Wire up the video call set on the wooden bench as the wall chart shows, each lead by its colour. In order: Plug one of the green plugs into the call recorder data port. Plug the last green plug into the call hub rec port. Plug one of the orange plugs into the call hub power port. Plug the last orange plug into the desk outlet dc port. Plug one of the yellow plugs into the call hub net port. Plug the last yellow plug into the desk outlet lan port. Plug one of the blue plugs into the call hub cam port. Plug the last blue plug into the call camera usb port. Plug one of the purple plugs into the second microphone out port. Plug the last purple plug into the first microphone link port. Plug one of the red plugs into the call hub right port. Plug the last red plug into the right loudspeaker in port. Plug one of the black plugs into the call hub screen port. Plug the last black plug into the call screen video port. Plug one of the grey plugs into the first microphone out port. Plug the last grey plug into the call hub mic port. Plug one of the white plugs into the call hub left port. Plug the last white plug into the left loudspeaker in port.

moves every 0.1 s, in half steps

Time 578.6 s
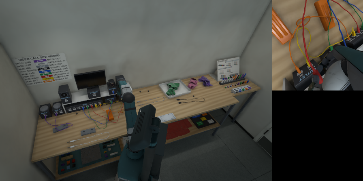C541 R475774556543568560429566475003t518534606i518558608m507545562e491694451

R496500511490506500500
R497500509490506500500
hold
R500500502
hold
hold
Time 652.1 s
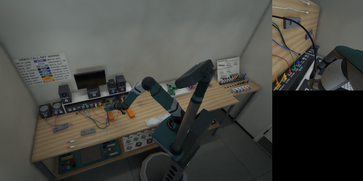C541 R436762494462553576410500456008t516530624i517561625m506545563e526656451

R408500548496502501500
R413506556496504499500
R421512565498506498500
R428516572498506498500
R432518573498506498500
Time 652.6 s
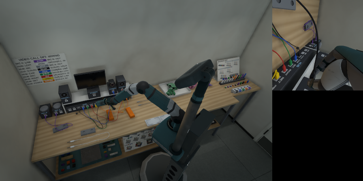C541 R417765509466555576409500459008t516530624i516561625m506545562e518671457

R433520575498506498500
R437522580498508500500
R443524579498508500500
R460522567500506500500
R476518552500504500500
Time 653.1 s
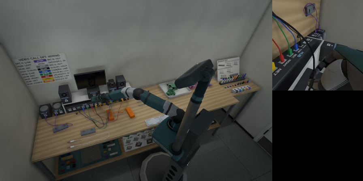C541 R401770529472558577406501465008t516530624i516561625m506545562e511694465

R490510528
hold
R500500502500500502500t502514496i502487496
Rt502508498i501492498
Rt501507498i500494498
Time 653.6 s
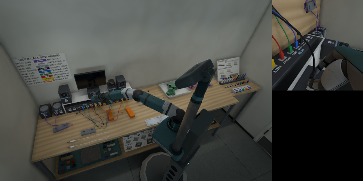C541 R400771532473557577406500467008t517530624i516561625m506545562e511699467

hold
hold
hold
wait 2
R500500500504498499500
R500502502508496499500
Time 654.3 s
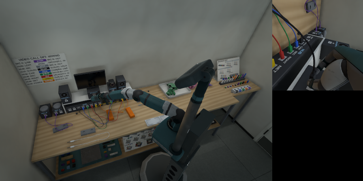C541 R400771533472556578406501466009t517530624i515562625m506545562e511700467

R499504504510496500500
R499504504510496500500
R499504504512496498500
R501504504512496498500
R499502504508496501500
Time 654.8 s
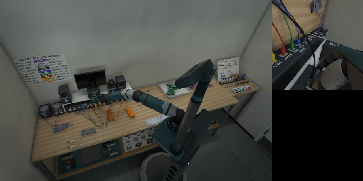C541 R399772534469548582408505462009t517530624i515562625m506545562e511701467

R499500506
R497500507500500500500
R499500506
R499500506
R499500506500500500500
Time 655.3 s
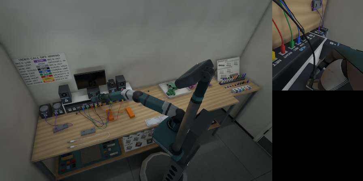C541 R399772535469548582408506462008t517530624i515562625m506545562e511703467

R499500504
R499498506
hold
R501498504t499508498i501492498
Rt499509497i501490497
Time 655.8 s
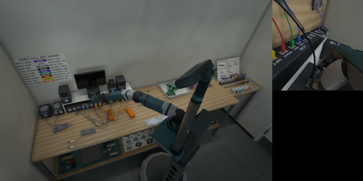C541 R399772536469548582408506462008t517530624i515562625m506545562e511704467

Rt500511497i502488497
Rt500513497i502486496
R500500502500500500500t501515496i503485495
Rt502524491i505476490m500500501
Rt503531487i506470485
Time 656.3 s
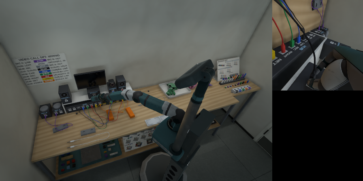C541 R399772536470548582408506462007t517531624i515561625m506545563e511704468

R498500502i506469485
R499498504t502531487
R499498506t502531486
R500496510
R500498512500502500500
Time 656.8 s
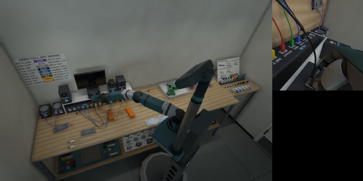C541 R399771536470548582407506463006t517532624i516561625m506545563e511704468

R498498514
R496500517
R497500519
R499502518500502502500
hold
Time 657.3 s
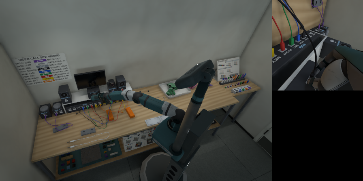C541 R398771538470548583407505463006t518532624i516561625m506545563e511707468

R500500512
hold
Rt500528488i505469485
R501502506t500514496i502484495
R502502500500500500500t500499500i500501500
R503502495t500498500i500502500
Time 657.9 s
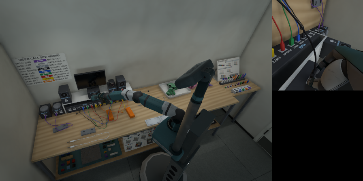C541 R398771538470548582407505463009t518531624i516563626m506545563e511706468

R502500498t500496500i500504500
R499500496500500500500t500491500i500508500m500499503
Rt498492500i499509499
R503494491i499506500m500500506
R507484483500498500500i499502500m500500506
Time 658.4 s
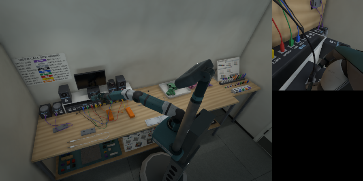C541 R399771537470548582407505463021t516522624i515572625m506544567e511704468

R512474472m500500506
R513470466500496500500i500499500m500500502
R514462459500496500500m500500502
R517454453500496500500m500500502
R519454451500496498500
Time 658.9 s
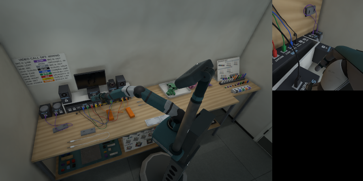C541 R402761525466548581409505459022t516521624i515572625m506544573e513687463

R516460459500496498500
R511474478
R505490493
hold
R500502500500500500500
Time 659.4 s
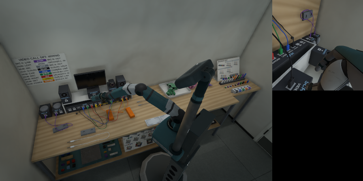C541 R404756521465548581410505458022t516521624i515572625m506544573e515679461

hold
hold
Rt500499501i500502501
Rt499491502i499511502
Rt499479502i499522501
Rt500473499i500525498m500499501
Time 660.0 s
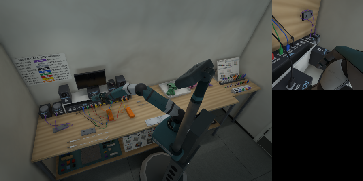C541 R404757521465548581410505458037t515512626i514584628m506544574e515679461

Rt500476497i501521496
hold
hold
hold
Ri500501500
hold
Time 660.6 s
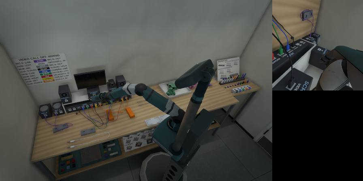C541 R404757521465548581410505458071t515488623i515606624m506543575e515679461

hold
R534500509492506503500t500510501i500488502
R567502518484514504500t500511502
R593500524481520507500t500513500i500487500
R604502529479522509500t500510496i500489492
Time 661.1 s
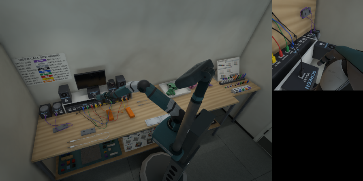C541 R416757524470554579406499465054t515499625i515593626m506543575e519671462

R608506530477524510500t500510491i500489487
R608506532477526510500t501512483i501489484
R610506534477526510500t501509486i501490489
R613508535477528510500t501511491i501490495
R610512534477528512500t501511497i501491499
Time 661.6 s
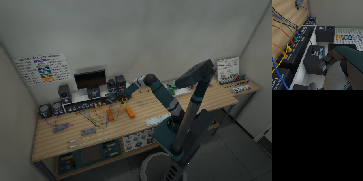C541 R445759531482567572402485490027t516516608i516574608m506543575e531660465

R610516534477530512500t501510499i501495500
R610520534479530511500t500502499i500497500
R608522532481530511500
R608526532482530513500t500499500i500499500
R608528532482532513500t500502500
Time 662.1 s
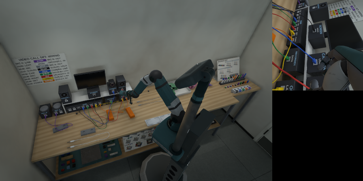C541 R476766538492579560406473523017t517523606i517568608m506543574e540655470

R606532532482532513500t500502499i501496498m500500499
R606536530484532513500t500502500i500499500m500501500
R604540529484532515500t500503499i500497499m500500499
R604542529484534515500t500501501i499502501m500500501
R604544531486534516500
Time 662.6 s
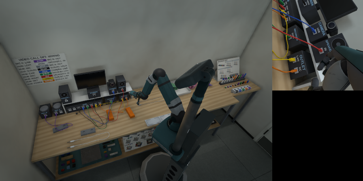C541 R503776545497587549422467553013t517527606i517566607m506543574e548656479

R606544530486534516500
R605544528486534516500i500501500
R603544527488534516500
R593540524490532514500
R578532521492526511500
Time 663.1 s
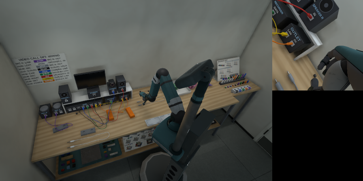C541 R528788551497592539447465577014t517526607i517568608m506543575e556663490

R547518513495516507500
R519506505
hold
hold
hold
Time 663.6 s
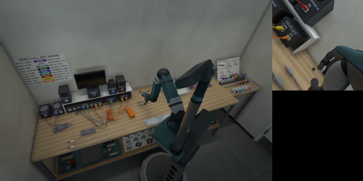C541 R532789552497592538451465580014t517526607i517568608m506543575e559664492

hold
R498500500 B500500501
B500500507
B500500516
B500500526
B500500535
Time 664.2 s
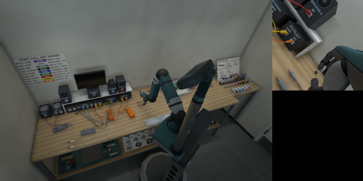C541 R526789550495592538448465578014t517526607i517568608m506543575e556664491

R500498498 B500500543
B500500550
R498500498 B500500557
B500500564
B500500569
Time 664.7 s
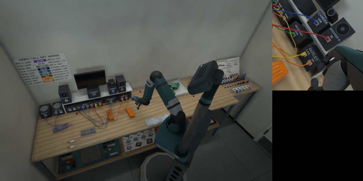C541 R502789534488592536434465566014t517526607i517568608m506543575e542664481

B500500573
B500500577
B500500581
B500500583
B500500585
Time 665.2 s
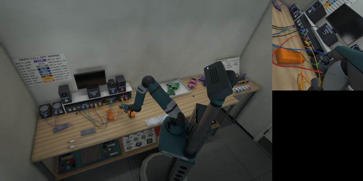C541 R472789502478592531418465545014t517526607i517568608m506543575e526664463

B500500584
B500500583
B500500582
B500500581
B500500576
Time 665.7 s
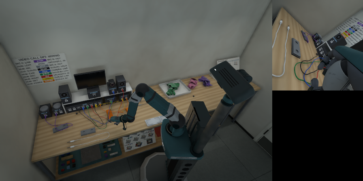C541 R453789465470592524408465520014t517526607i517568608m506543575e515664440

B500500572
B500500566
B500500561
B500500554
B500500546
